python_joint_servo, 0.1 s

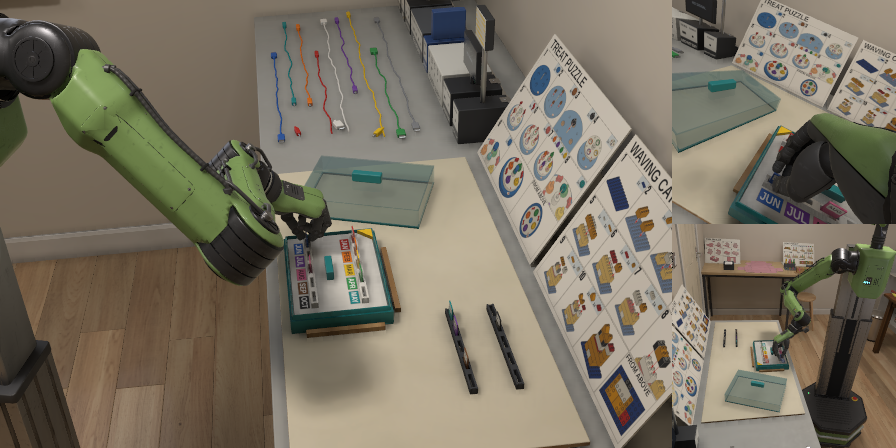R joints -27 47 121 -80 104, 348 -420 894, 22 2 -98, 30 -95 5, 3, tips 15 38 124, 24 56 125, 7 56 125, -10 43 55. Torso joints 794. Base. Camera -937 -745 1789, 81 17 -55, 17 -98 -5
arm.servo_j([-0.469, 0.827, 2.119, -1.401, 1.816])
arm.gripper.move(0.003)
arm.move_thumb(0.015, 0.038, 0.124)
arm.move_index(0.024, 0.056, 0.125)
arm.move_middle(0.007, 0.056, 0.125)
arm.move_ring(-0.010, 0.043, 0.055)
torso.move(0.794)
base.move(0.000, 0.000, 0.000)

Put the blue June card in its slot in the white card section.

arm.gripper.move(0.014)
arm.move_thumb(0.015, 0.032, 0.124)
arm.move_index(0.024, 0.062, 0.125)
arm.move_middle(0.007, 0.062, 0.125)
arm.move_ring(-0.010, 0.042, 0.059)
